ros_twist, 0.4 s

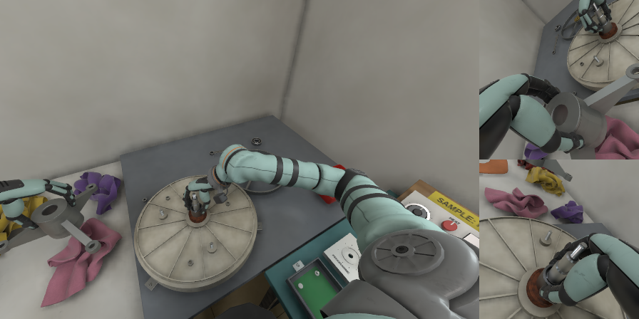R 423 -99 97, -17 24 -96, 82 58 0, 26, tips 13 19 105, 21 57 106, 5 58 105. L 492 186 192, 0 0 -100, -50 87 0, 52, tips 14 -7 104, 21 -72 105, 5 -71 105. Base. Head -30 38. Camera 116 -42 562, 62 -39 -68, -49 -87 5

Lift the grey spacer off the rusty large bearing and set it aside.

right_twist: {linear: {x: 0.000, y: 0.000, z: 0.059}, angular: {x: 0.00, y: 0.00, z: 0.00}}
right_gripper: {position: 0.012}
right_thumb: {thumb_x: 0.000, thumb_y: 0.000, thumb_z: 0.000}
right_index: {index_x: 0.000, index_y: 0.000, index_z: 0.000}
right_middle: {middle_x: 0.000, middle_y: 0.000, middle_z: 0.000}
left_twist: {linear: {x: 0.000, y: 0.000, z: 0.000}, angular: {x: 0.00, y: 0.00, z: 0.00}}
left_gripper: {position: 0.037}
left_thumb: {thumb_x: 0.000, thumb_y: 0.000, thumb_z: 0.000}
left_index: {index_x: 0.000, index_y: 0.000, index_z: 0.000}
left_middle: {middle_x: 0.000, middle_y: 0.000, middle_z: 0.000}
cmd_vel: {linear: {x: 0.000, y: 0.000}, angular: {z: 0.000}}
head: {pan: 0.00, tilt: 0.00}
